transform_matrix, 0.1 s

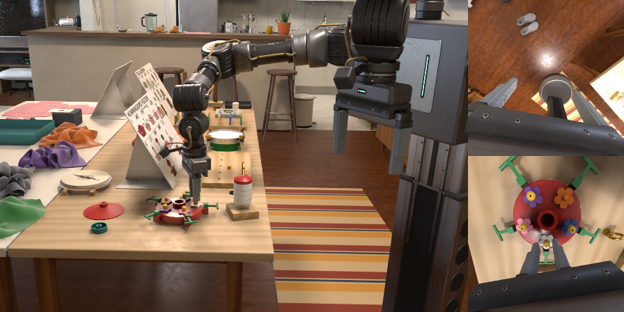R 531 -339 68, 0 0 -100, -20 -98 0, 25. L 544 295 369, 0 0 -100, 0 -100 0, 110. Base. Camera 1104 792 597, -50 -81 -31, -85 52 2
right matrix: 0.979 -0.202 -0.002 0.531 -0.202 -0.979 -0.001 -0.339 -0.002 0.001 -1.000 0.068; gripper: 0.025
left matrix: 1.000 0.000 -0.001 0.544 0.000 -1.000 -0.001 0.295 -0.001 0.001 -1.000 0.369; gripper: 0.110
base: 0.000 0.000 0.000

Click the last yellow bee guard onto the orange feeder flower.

right matrix: 0.882 -0.472 -0.003 0.541 -0.472 -0.882 -0.001 -0.333 -0.002 0.002 -1.000 0.077
